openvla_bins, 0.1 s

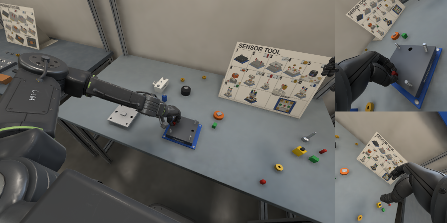R 412 -82 351, 0 64 77, 42 -70 58, 51, tips 13 7 105, 20 69 106, 5 71 105, -9 33 55, -18 33 50. L 30 52 657, 7 65 76, -79 50 -36, 9, tips 13 -27 104, 20 -49 106, 5 -47 104, -9 -36 47, -19 -35 43. Base. Head 22 50. Camera 593, 0 -64 -77

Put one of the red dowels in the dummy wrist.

141 138 138 128 131 130 106 128 130 128 128 130 128 128 126 128 128 128 128 128 128 128 127 127 127 128 128 128 72 128 129 128 128 126 128 128 126 128 128 127 130 128 128 128 128 128 128 128 128
